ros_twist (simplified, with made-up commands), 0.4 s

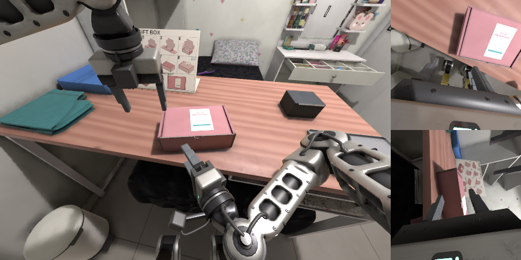R 316 22 74, 87 48 -12, 11 6 99, 60. L 390 124 194, 10 0 -99, 7 -100 0, 80. Base. Head 0 46. Camera 121 0 384, 70 0 -72, 0 -100 0

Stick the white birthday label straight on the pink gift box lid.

finished: true
